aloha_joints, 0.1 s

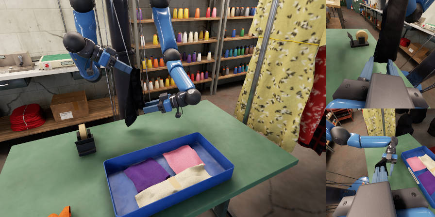R joints 12 15 121 68 -115 -50, 477 -110 319, 13 83 -54, 99 -15 0, 2. L joints -8 35 42 67 -107 -110, 504 -46 130, -49 -82 -29, -86 51 0, 39. Torso joints 716. Base. Camera 1225 -290 548, -79 36 -49, 42 91 -1
[-0.146, 0.611, 0.729, 1.174, -1.865, -1.922, 0.42, 0.212, 0.257, 2.112, 1.180, -2.007, -0.879, 0.02, 0.716, 0.000, 0.000, 0.000]

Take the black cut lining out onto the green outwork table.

[-0.157, 0.599, 0.746, 1.179, -1.857, -1.912, 0.42, 0.210, 0.257, 2.111, 1.179, -2.005, -0.879, 0.03, 0.716, 0.000, 0.000, 0.000]
